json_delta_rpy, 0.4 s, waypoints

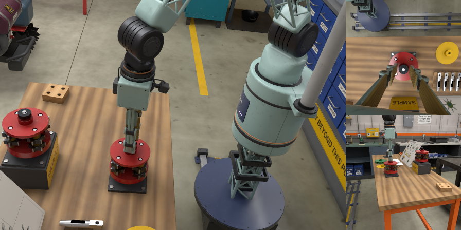R 607 449 159, 0 0 -100, 14 99 0, 46. Camera 615 1255 924, -11 -77 -63, -99 4 13

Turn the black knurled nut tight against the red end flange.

{"arm": {"position": {"x": 0.0, "y": 0.1, "z": -0.1}, "rotation": {"roll": 0.0, "pitch": 0.0, "yaw": 0.5}, "grip": 0.03}}
